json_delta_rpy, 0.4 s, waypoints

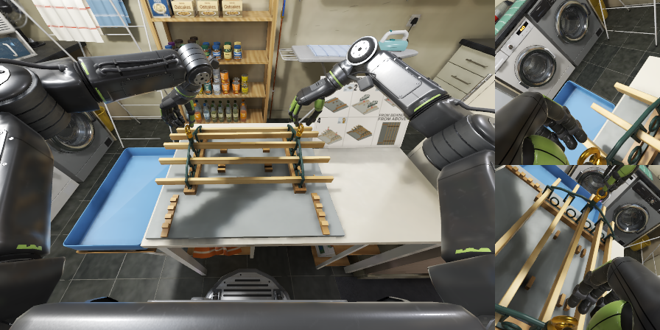R 576 -190 209, 0 0 -100, 6 100 0, 22, tips 15 28 124, 21 65 125, 4 66 126, -13 66 121, -28 68 110. L 575 208 210, 0 0 -100, -41 -91 0, 22, tips 16 -28 125, 21 -65 125, 4 -65 126, -13 -66 122, -27 -68 109. Base. Head 0 50. Camera 102 -1 548, 64 0 -77, 0 -100 0

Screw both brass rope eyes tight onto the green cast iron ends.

{"right": {"position": {"x": -0.4, "y": 0.2, "z": -3.8}, "rotation": {"roll": -0.4, "pitch": 0.3, "yaw": 12.7}, "grip": 0.24, "thumb": {"thumb_x": 0.3, "thumb_y": -0.5, "thumb_z": 0.5}, "index": {"index_x": 0.0, "index_y": 0.8, "index_z": 0.0}, "middle": {"middle_x": 0.1, "middle_y": 0.6, "middle_z": -0.3}, "ring": {"ring_x": 0.0, "ring_y": 0.1, "ring_z": 0.0}, "little": {"little_x": -0.5, "little_y": -0.4, "little_z": 0.0}}, "left": {"position": {"x": -1.6, "y": 1.7, "z": -4.3}, "rotation": {"roll": 0.1, "pitch": 0.2, "yaw": 12.7}, "thumb": {"thumb_x": 0.0, "thumb_y": -0.1, "thumb_z": 0.0}, "index": {"index_x": -0.1, "index_y": -0.7, "index_z": 0.1}, "middle": {"middle_x": 0.0, "middle_y": 0.2, "middle_z": 0.2}, "ring": {"ring_x": -0.1, "ring_y": -0.1, "ring_z": 0.1}, "little": {"little_x": -0.1, "little_y": -0.1, "little_z": 0.0}}, "base": {"forward": -0.1, "left": 0.0, "turn_left": 0.0}}
